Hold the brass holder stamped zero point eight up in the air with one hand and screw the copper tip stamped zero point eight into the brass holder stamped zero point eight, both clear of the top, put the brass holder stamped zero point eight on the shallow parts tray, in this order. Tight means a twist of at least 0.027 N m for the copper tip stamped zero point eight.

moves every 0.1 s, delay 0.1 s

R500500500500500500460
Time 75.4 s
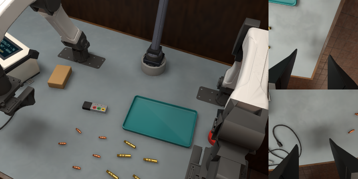C549 R413659378502600503593499462075 L550661322500600502593501462075

R505500493500506500460
R514501483499515501468
R523502470498526502500
R533503460497534501500
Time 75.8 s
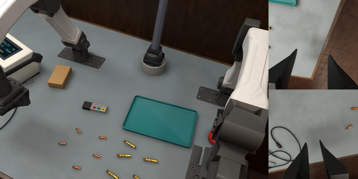C549 R417659374501600502587500450030 L550661322500600502593501462075

R538505453497539500500
R540506451497540500500
R542507451497540500500
R543507452497541499500
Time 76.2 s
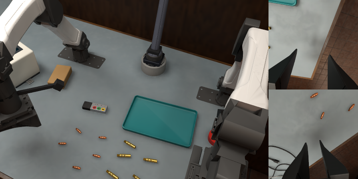C549 R431661355500600497550497413030 L550661322500600502593501462075

R543509453497541497500
R543512455497540497500
R537520463500535498500
R529528473502527498500
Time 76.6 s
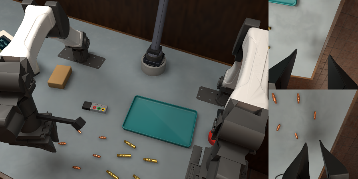C549 R447664337500600492497492400030 L550661322500600502593501462075

R517531485503516499500
R508527494503507500500
R503518499
hold
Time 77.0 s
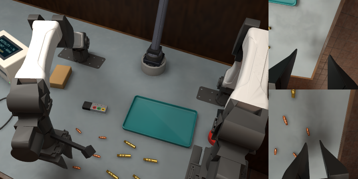C549 R453674332501600495477495403030 L550661322500600502593501462075

hold
R500504500
R500504500501500501491
R502508502502500501500
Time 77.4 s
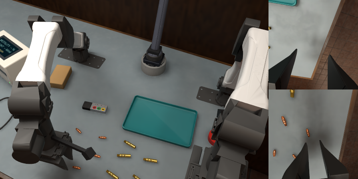C549 R453675332501600496477496403030 L550661322500600502593501462075

R505515505503499500500
R507520506503498500500
R505522506503498500500
R503519503502498500500
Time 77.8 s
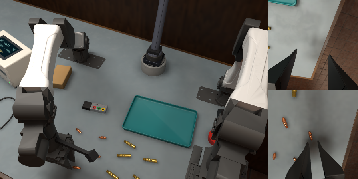C549 R455680334501600498479498402021 L550661322500600502593501462075

R501516502502499500500
R501512501502499500500
hold
R501504501
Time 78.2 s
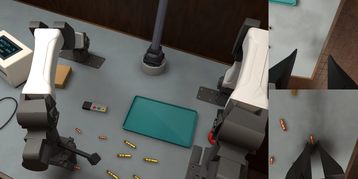C549 R455684334501600500480500402021 L550661322500600502593501462075

hold
R501503501501499500479 L500500500500500500460
L492500501497496502460
R502502500 L479499501491490506460
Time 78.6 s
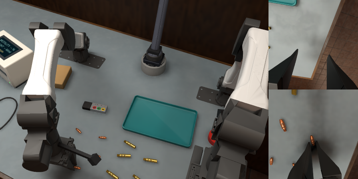C549 R455685334500600501480501402007 L550661322500600502593501462060

R502492499499500500500 L462497504486484512477
R501476498497500500500 L448493507482480518500
R502458500494498498500 L442488510483478523500
R506440503491495496500 L441484513485478527500
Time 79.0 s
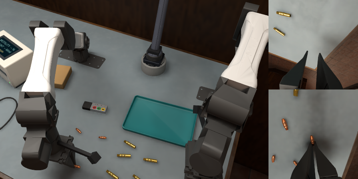C549 R455680334501600499480499402007 L534660324484597481598513483026

R512430510487490494500 L444480517489480529500
R516429516484486492500 L447476522492482531500
R518434526482483491500 L451472527495484533500
R520441533481480491500 L454470531498486536500
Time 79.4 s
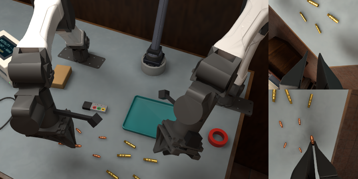C549 R459655338510598482493482402007 L512651331456580460587550504026

R519450538482479493500 L458468535502489537500
R516458537482481494500 L463467537505493537500
R512469532485485495500 L467467540508496537500
R510479526489488497500 L471469542511498536500
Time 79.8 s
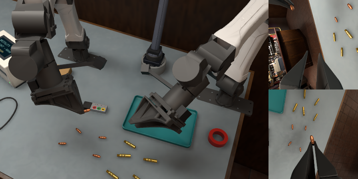C549 R466636352526589463515458410007 L496639344428552454550585517026

R506488516493493498500 L472475539513501533500
R502494508497497499500 L472482534514503529500
L477489527512503522500
L484494521509503515500
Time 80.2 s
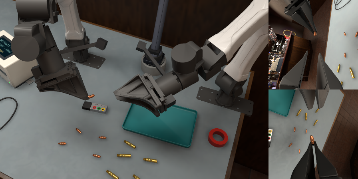C549 R468632357531586459522451415007 L485630358411525462512594533026

L491497513505503509500
hold
L499502502
hold
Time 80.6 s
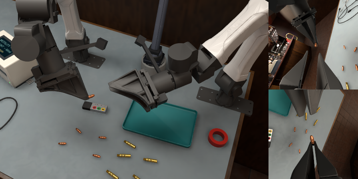C549 R468632357531586459521451415007 L482628362408517466502592539026

L500503502501500499497
L495505500501501499500
L488507497501502499500
L483507495501502499500
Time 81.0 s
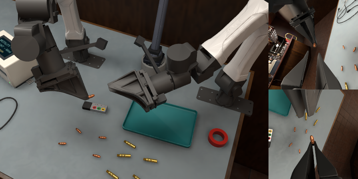C549 R468632357531586459521451415007 L481629362408518466503592539023

L482504496501503499500
L484502495
L484501497500502500500
L487502496500502499500
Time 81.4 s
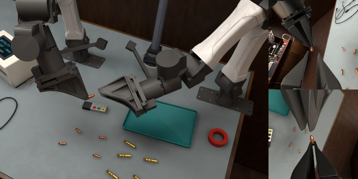C549 R468632357531586459521451415007 L475632360407520469506591540023

L489501497
L492501499
hold
hold
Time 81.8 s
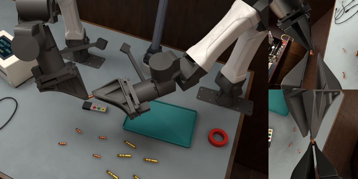C549 R468632357531586459521451415007 L472632359407521470507591541023

hold
L495497498500501501496
L492496495
hold
L496498498499500501500
